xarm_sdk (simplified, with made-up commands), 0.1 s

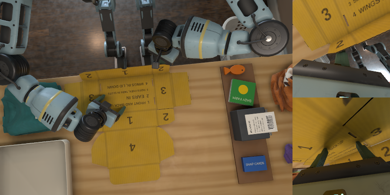R 453 -73 18, -48 32 -82, -56 -83 0, 89. L 301 147 28, 20 2 -98, -62 -77 -14, 0. Base. Camera 578 54 942, -15 1 -99, 8 100 0
right.set_servo_cartesian([452.8, -72.6, 18.2, 179.8, 35.3, -34.1])
right.set_gripper_position(690)
left.set_servo_cartesian([300.6, 147.0, 28.1, -172.0, -8.0, -39.7])
left.set_gripper_position(0)
base.move(0.0, 0.0, 0.0)

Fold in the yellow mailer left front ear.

right.set_servo_cartesian([448.2, -72.0, 6.4, 178.0, 35.2, -35.0])
right.set_gripper_position(693)
left.set_servo_cartesian([332.4, 156.6, 28.1, -173.0, -9.2, -30.1])
base.move(-0.1, 0.1, 0.0)
